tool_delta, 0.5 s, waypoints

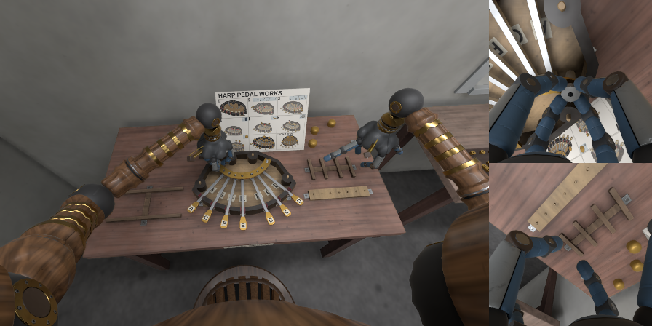R 455 735 481, 0 100 0, -10 -1 99, 38, tips 0 -29 179, 143 0 160, 0 28 179, -146 0 158. L -115 819 511, 0 100 0, -100 0 1, 22, tips 0 21 178, 21 0 179, 0 -21 178, -21 0 179. Base. Head -4 58. Camera 934, 0 85 53, 100 0 0

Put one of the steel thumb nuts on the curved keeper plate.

R500500500500500500501t500500500i504500496m500500500r501500500 L499500502500499580485t500492496i486500493m499510495r513502493 B500500500
